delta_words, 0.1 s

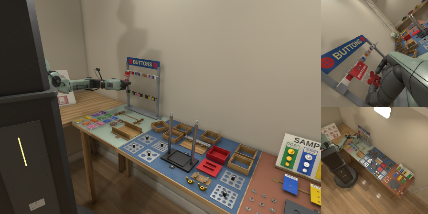R -235 318 1299, 61 12 78, 79 -2 -61, 24, tips 22 27 129, 22 86 130, 8 54 76, -14 51 68. Base. Camera 552, 2 36 93, 100 -4 0

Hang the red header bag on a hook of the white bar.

R right 3 down 1 away 4 tipaway 2 tipright 1 close 15t500505498i501494498m500500500r500500500 B500500500
